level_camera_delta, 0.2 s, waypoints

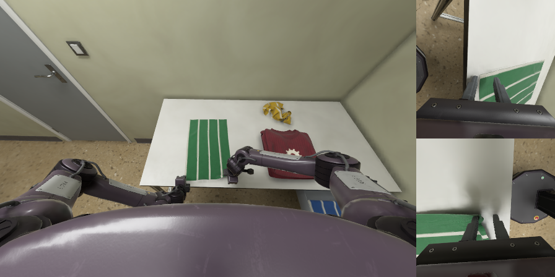R 126 813 248, 0 100 6, 0 6 -100, 31. L -137 804 225, 0 79 61, 0 -61 79, 33. Base. Head 0 57. Camera 1637, 0 84 54, 100 0 0

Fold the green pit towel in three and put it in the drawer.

R501480500500500500505 L500483501491500500503 B500500500
